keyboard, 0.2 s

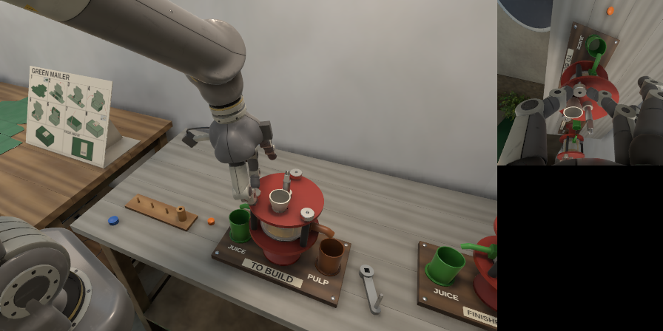R -2 416 458, 20 98 1, 17 -4 99, 23, tips 0 -25 176, 30 107 170, 0 22 178, -30 107 170. Base. Camera 658, -2 61 79, 100 3 0

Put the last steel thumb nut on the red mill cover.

> f4 x15
